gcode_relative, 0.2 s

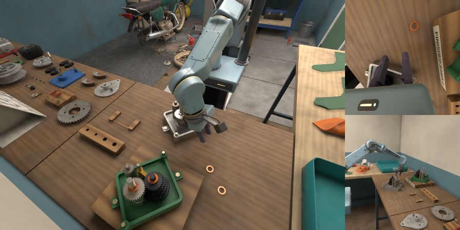R 686 199 93, 5 37 -93, 99 -14 -1, 31. Base. Camera 1006 273 538, -60 -35 -72, -48 88 -3

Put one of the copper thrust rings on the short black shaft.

G91 G1 X30.1 Y24.5 Z-28.3 A3.7 B-0.7 C-5.2 S30.9
